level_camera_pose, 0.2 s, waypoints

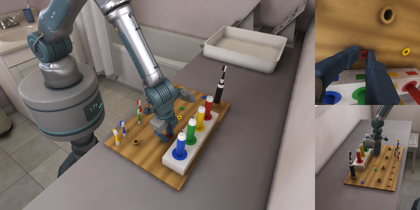R 48 591 508, 16 97 18, 64 -24 73, 18. Camera 616, 0 65 76, 100 0 0
R512648377516597518564476573018

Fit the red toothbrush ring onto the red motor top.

R512649377516597518564476573009
